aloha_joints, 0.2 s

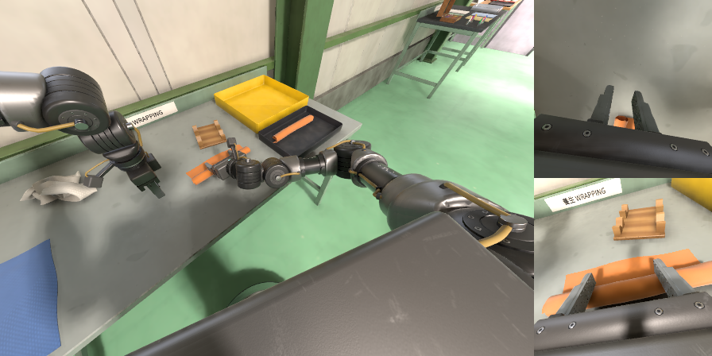R joints 59 27 -88 108 9 -63 -110, 628 -37 36, 86 31 -40, 34 -94 1, 89. L joints 113 20 -117 104 -67 16 102, 518 164 86, 0 0 -100, 94 34 0, 29. Torso joints 634. Base. Head -22 52. Camera 119 -28 523, 57 -23 -79, -37 -93 0
[1.970, 0.352, -2.043, 1.812, -1.163, 0.285, 1.780, 0.26, 1.034, 0.463, -1.540, 1.889, 0.160, -1.103, -1.917, 0.81, 0.634, 0.000, 0.000, 0.000, -0.380, 0.904]

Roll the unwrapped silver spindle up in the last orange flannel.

[1.969, 0.351, -2.043, 1.809, -1.163, 0.287, 1.778, 0.26, 1.028, 0.451, -1.525, 1.853, 0.132, -1.079, -1.897, 0.81, 0.634, 0.000, 0.000, 0.000, -0.380, 0.904]
